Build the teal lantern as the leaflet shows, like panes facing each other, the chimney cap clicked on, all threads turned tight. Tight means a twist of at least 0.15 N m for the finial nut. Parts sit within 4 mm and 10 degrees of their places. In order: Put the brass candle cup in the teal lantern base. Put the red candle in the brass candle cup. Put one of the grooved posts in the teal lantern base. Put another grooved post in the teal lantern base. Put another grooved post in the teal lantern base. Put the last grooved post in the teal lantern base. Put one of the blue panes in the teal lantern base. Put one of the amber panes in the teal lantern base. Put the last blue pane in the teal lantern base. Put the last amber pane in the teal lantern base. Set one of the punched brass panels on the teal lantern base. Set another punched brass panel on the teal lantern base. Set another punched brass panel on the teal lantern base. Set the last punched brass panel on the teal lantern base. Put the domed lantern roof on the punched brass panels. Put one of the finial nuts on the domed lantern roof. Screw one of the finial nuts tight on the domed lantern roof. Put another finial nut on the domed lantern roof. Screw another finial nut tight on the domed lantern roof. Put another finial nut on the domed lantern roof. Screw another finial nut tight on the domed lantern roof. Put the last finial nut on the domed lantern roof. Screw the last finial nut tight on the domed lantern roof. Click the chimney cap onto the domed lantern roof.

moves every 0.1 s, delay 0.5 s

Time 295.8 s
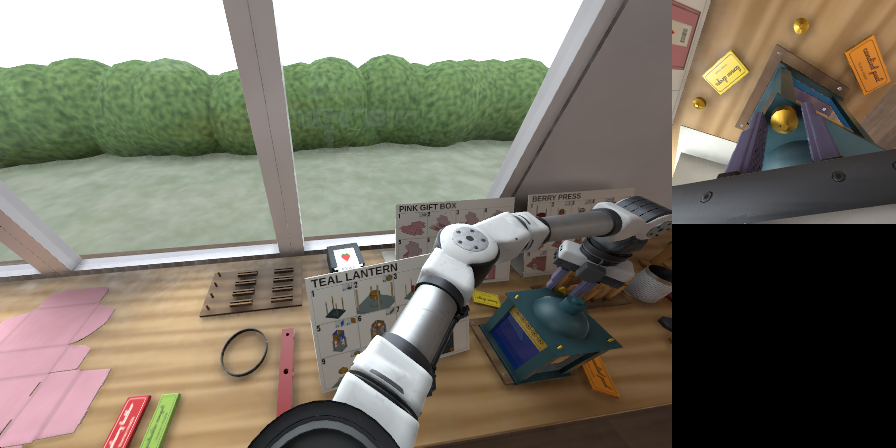C539 R644624333500600499576500435028e556571316 E493539

R500500500500541500500
R500500500500552500500
R500500501500554500500
R500500501501554500500
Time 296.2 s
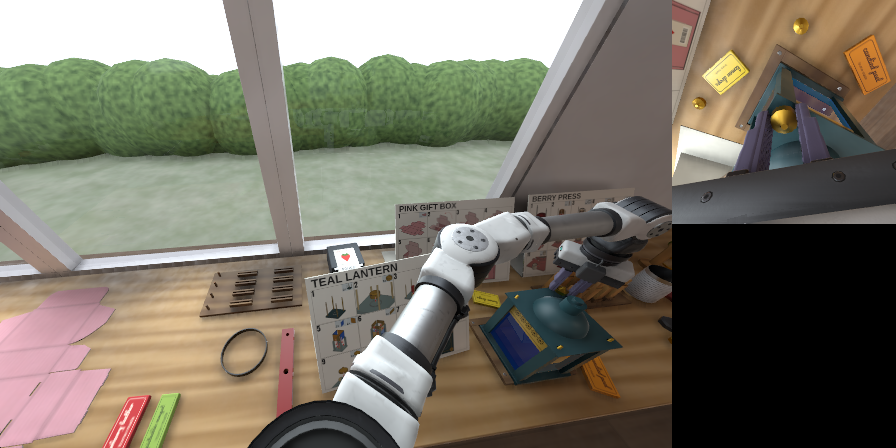C539 R644624333500600499575500434024e556571316 E493539

R500500501501554500500
R500500501501554500500
R500500501501554500500
R500500501501554500500
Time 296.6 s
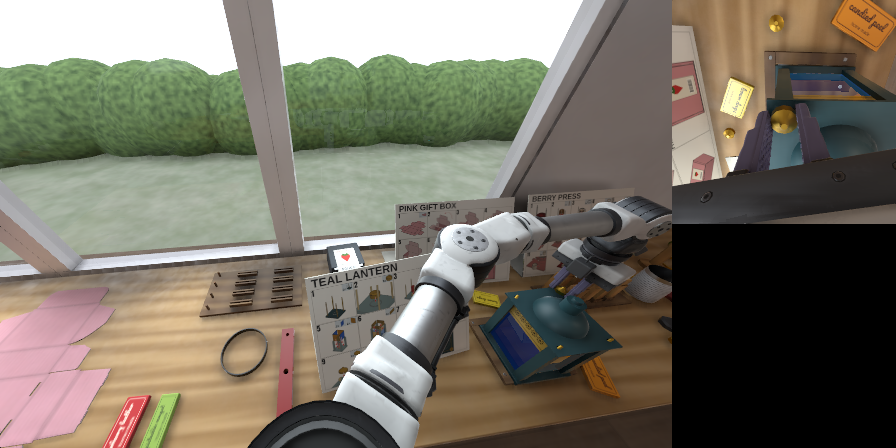C539 R644624333500600499527499404024e556572316 E493539

R500500501501554500500
R500500502500554500500
R500500502500554500500
R500500502501554499500
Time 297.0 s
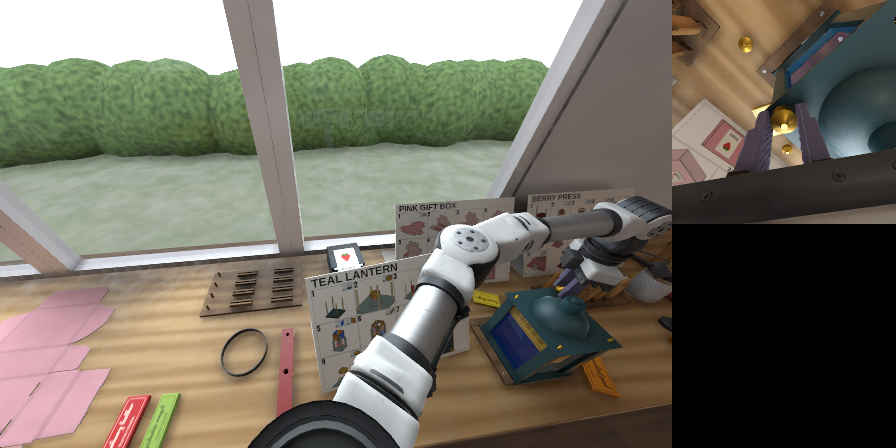C539 R644624333499600499444499417024e556572316 E493539

R500500502501554499500
R500500502501554499500
R501500502501554500500
R500500500500555500500
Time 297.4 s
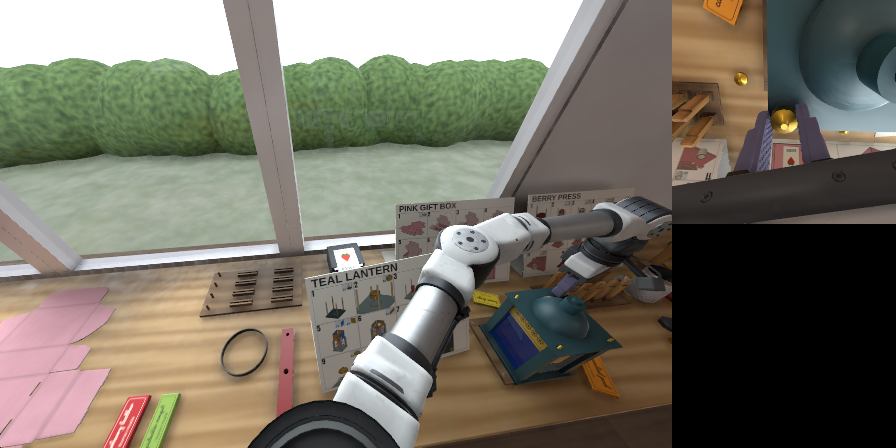C539 R644624333499600499402499481024e556572316 E493539

R500500500500551500500
R499500500500533500500
hold
R499500500500503500500
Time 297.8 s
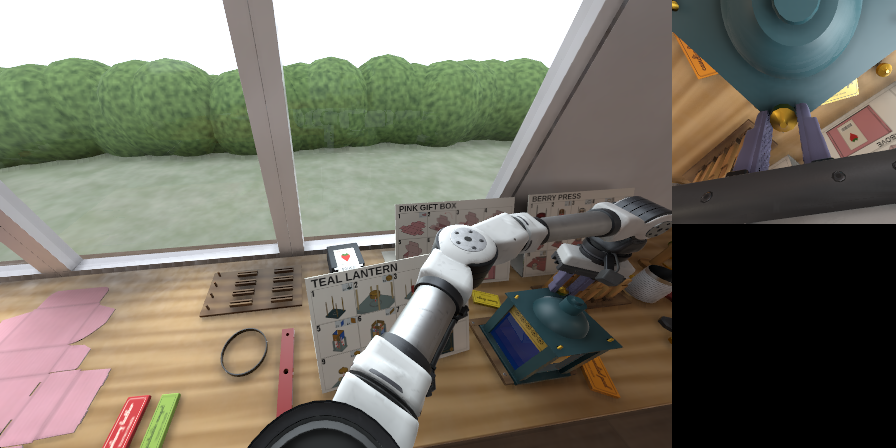C539 R644624334500600500416500554025e556572316 E493539

hold
R499500500500501500513
hold
hold
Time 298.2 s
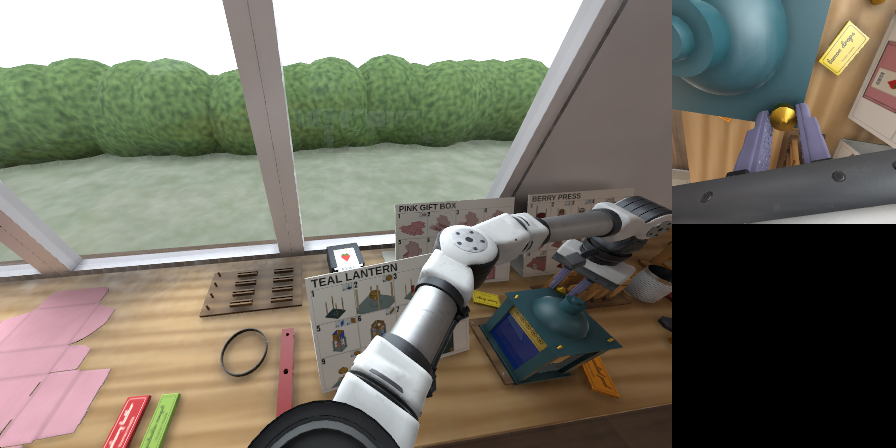C539 R644624334500600499451501587024e556572316 E493539

hold
hold
R500500500
hold
hold
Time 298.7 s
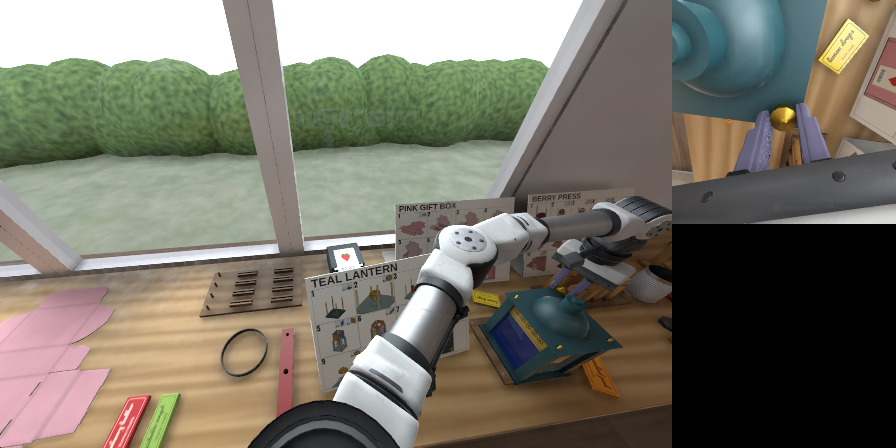C539 R644624333500600499452501587024e556572316 E493539

R500488500
R500474500
R499459499
R495451500500499500515
R484450501500495500500
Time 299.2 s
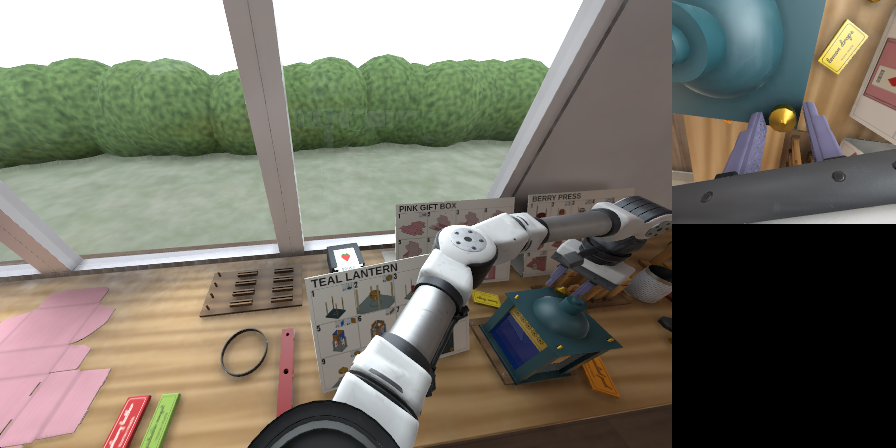C539 R644624334500600499452501588037e556572316 E493539

R472456503500488500500
R458473506500479501500
R448489507500472501500e448496530
R443499507499471501500e441502530
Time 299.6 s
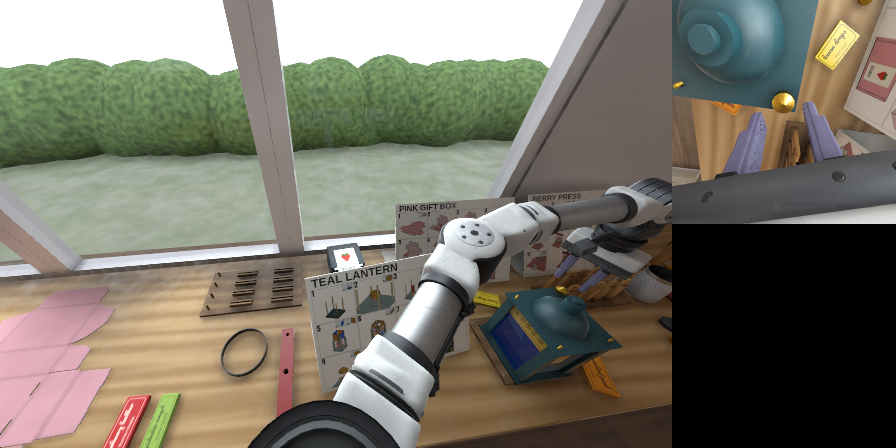C539 R643612334500600499452501587037e556568315 E493539

R442501507499473500500e439495524
R442501507499475500500e438488517
R441501507499475500500e439488512
R442502507499475501500
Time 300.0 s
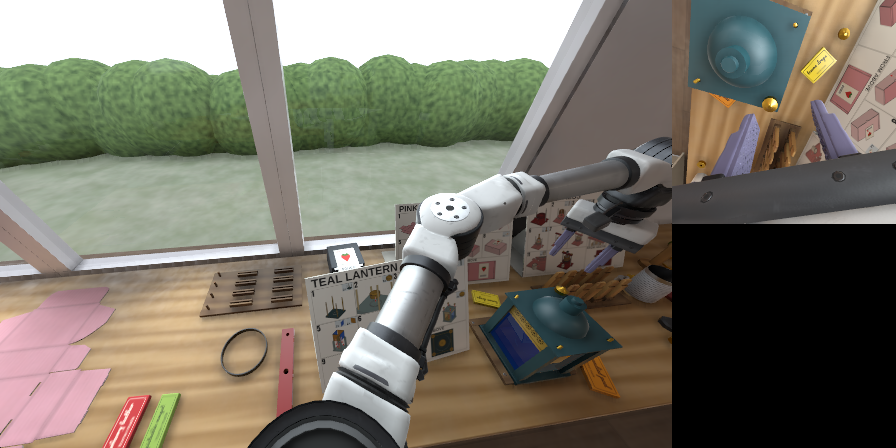C539 R627597335500600500430500571052e541559323 E493539

R442502507499474501500
R442501507499473500500
R441501507500473500500
R441501507499473501500
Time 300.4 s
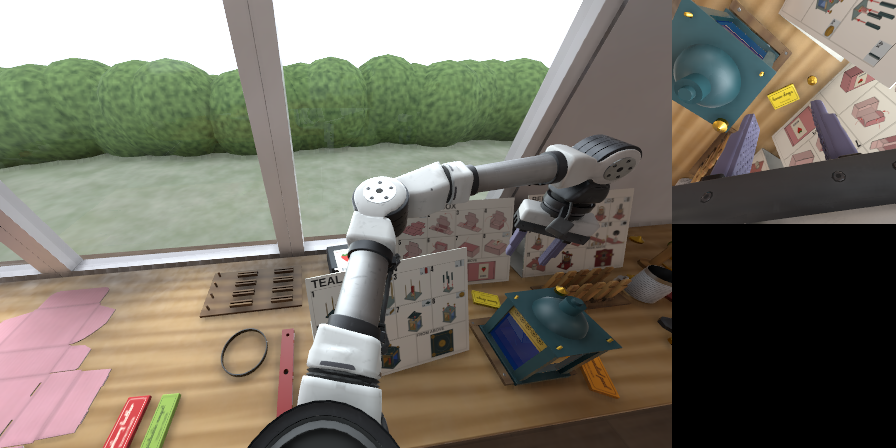C539 R603597338500600500409500541052e515556331 E493539

R442501506499474501500
R443501507499474500500
R442501507500474500500
R442501507500473501500
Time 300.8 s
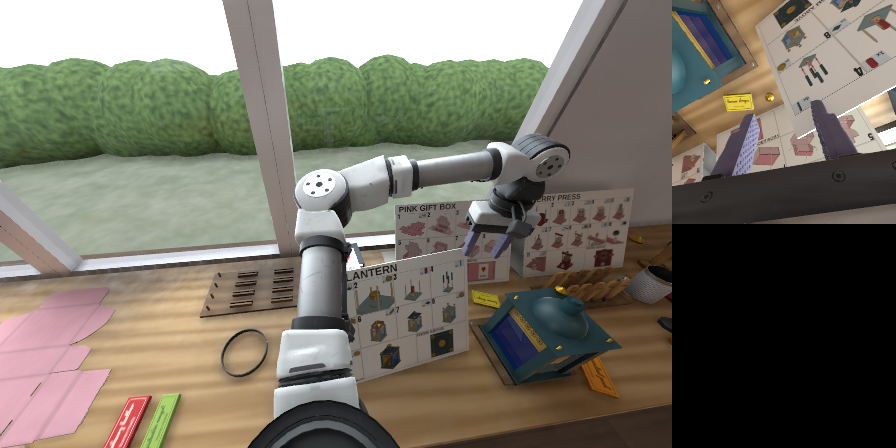C539 R579597341500600500400500504052e491554331 E493539

R442501507499473501500
R442500507499474500500
R442500507500474500500
R442500507500474501500
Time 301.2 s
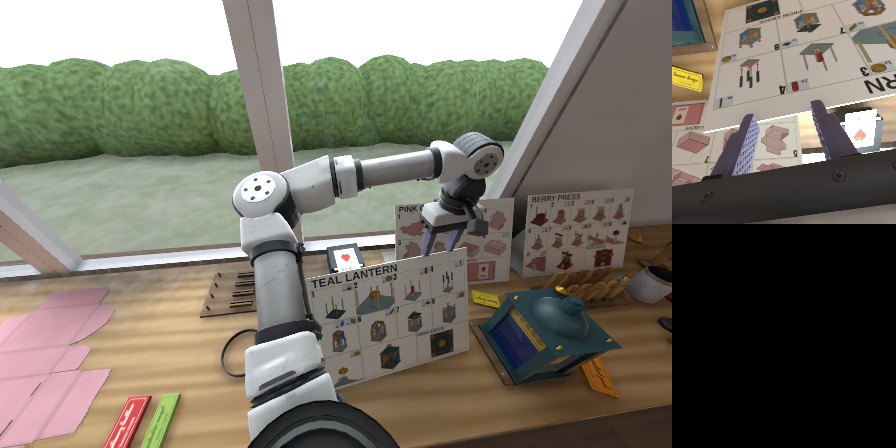C539 R555598343500600500406500467052e468553325 E493539

R443501507500474501500
R443501507500474500500
R442500507500474500500
R442500507500474501500
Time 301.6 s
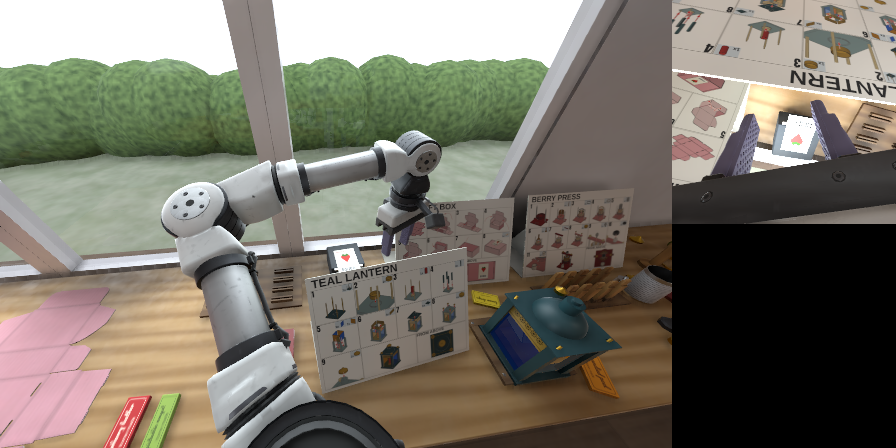C539 R531598346500600500425500434052e448553313 E493539

R442500507500474501500
R442500507500474500500
R442501507500474500500
R442501507500474500500
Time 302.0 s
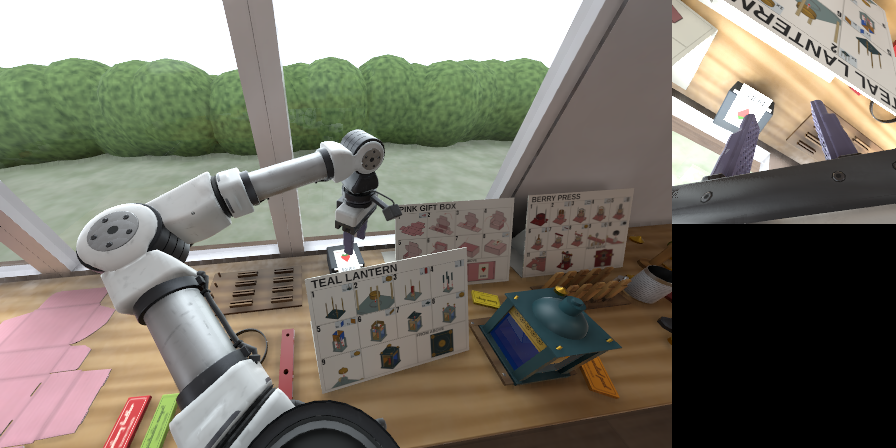C539 R507598349500600500455500411052e433553299 E493539

R443500506500474501500
R443500506500474501500
R442500507500474500500
R442500507500474500500
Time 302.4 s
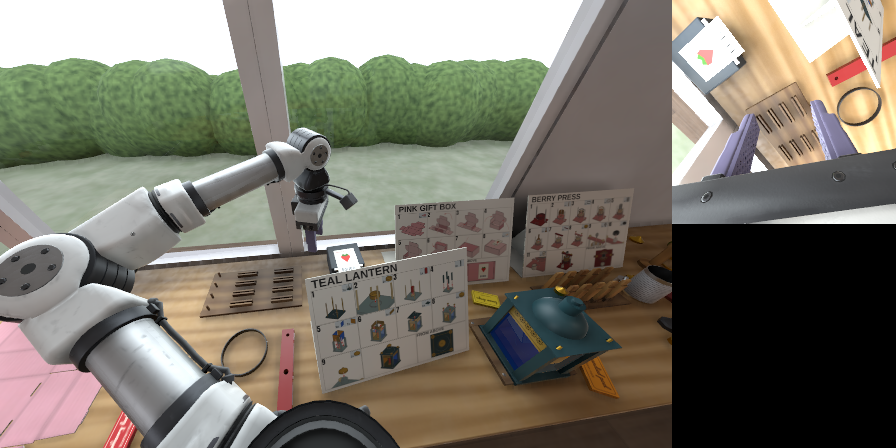C539 R483598351500600500492500400052e424553285 E493539

R442500507500474501500
R443500507500474501500
R443500507501474501500
R444500506501475500500
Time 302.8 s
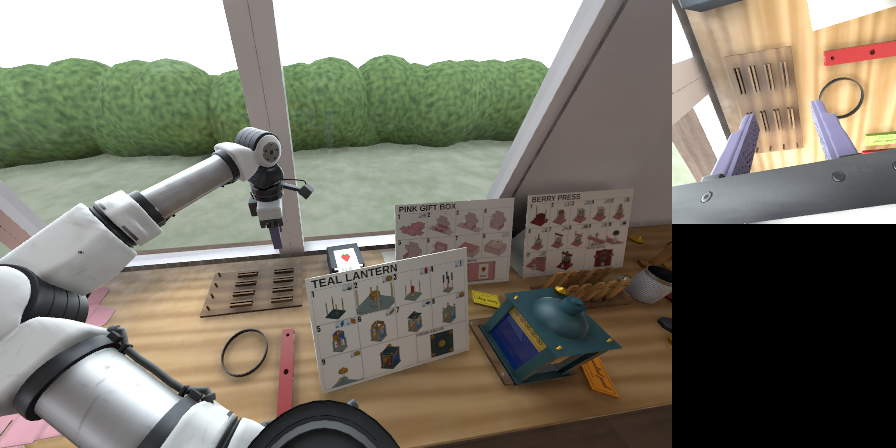C539 R462598353500600499525499403052e420553277 E493539

R448500505500476500500
R458500504500481501500
R471500504500487501500
R485500502500493501500
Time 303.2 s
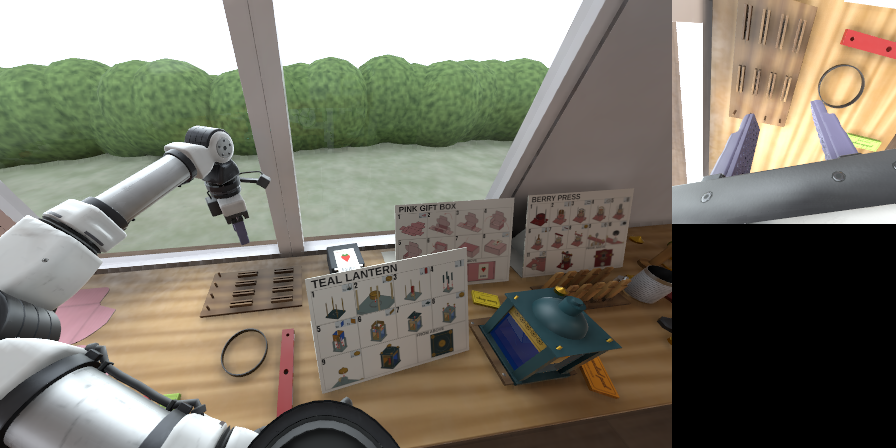C539 R435598357500600499563499422052e418553270 E493539

hold
hold
hold
hold
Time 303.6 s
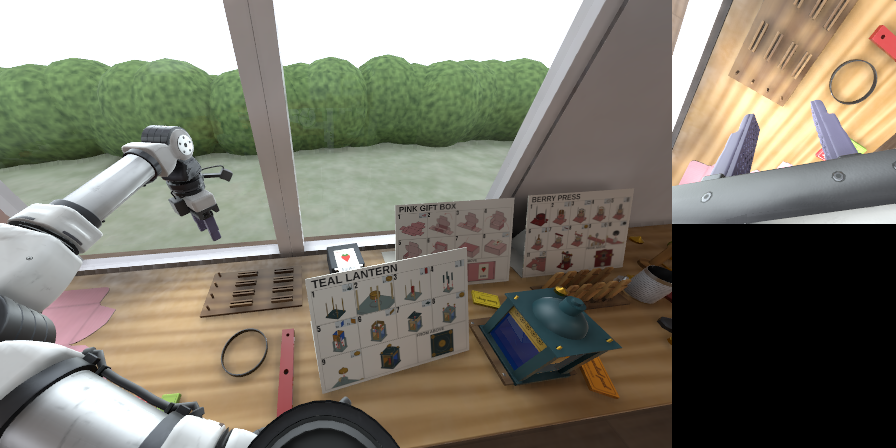C539 R418598358500600499581499441052e418554270 E493539

B500499500
B500496500
B499494500
B499491500
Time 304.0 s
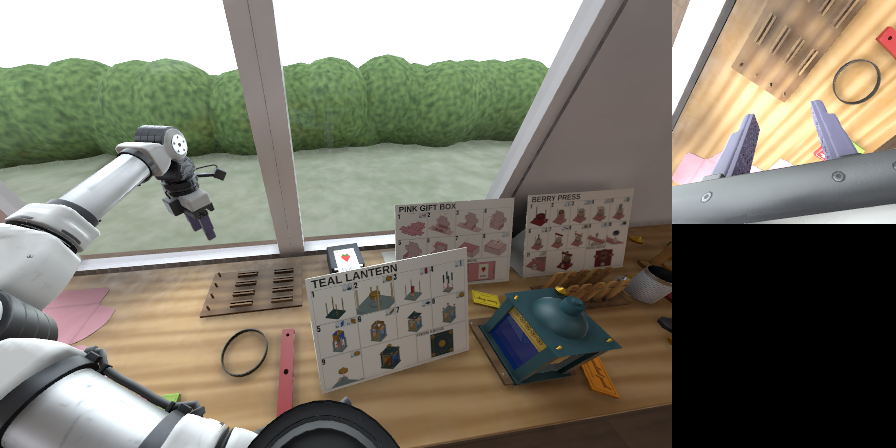C539 R416598358500600499583500445052e418554270 E493539

B498489500
B498486500
B498484500
B498481500
B498479500
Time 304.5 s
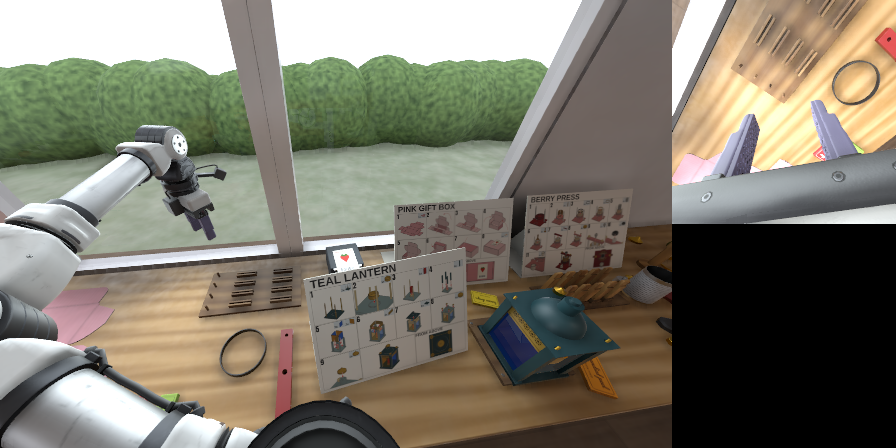C539 R416598358499600499583500445052e418554270 E493539

B497477499
B497475499
B497472500
B497470500
